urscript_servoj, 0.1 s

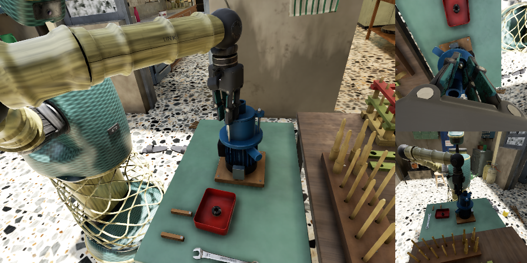R joints 124 24 74 98 -60 -86 0, 694 26 266, 0 0 -100, -93 37 0, 18. Torso joints 448. Camera 891 -493 597, -42 71 -57, 89 43 -13
servoj([2.1568, 0.4273, 1.2885, 1.7038, -1.0480, -1.4923, -0.0079])
rq_move(214)
set_torso([0.448])

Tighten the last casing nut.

servoj([2.1071, 0.4389, 1.3516, 1.7047, -1.0902, -1.5343, -0.4403])
